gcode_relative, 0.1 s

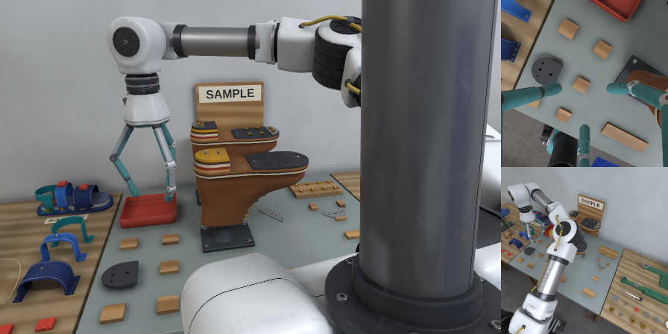R 577 99 187, 0 -1 -100, -14 -99 1, 71, tips 0 -42 199, 36 21 199, -36 21 199. Base. Camera -55 122 485, 87 -32 -38, -34 -94 0

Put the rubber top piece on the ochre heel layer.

G91 G1 X-3.4 Y13.4 Z-16.1 A-0.1 B0.0 C-6.8 S71.7
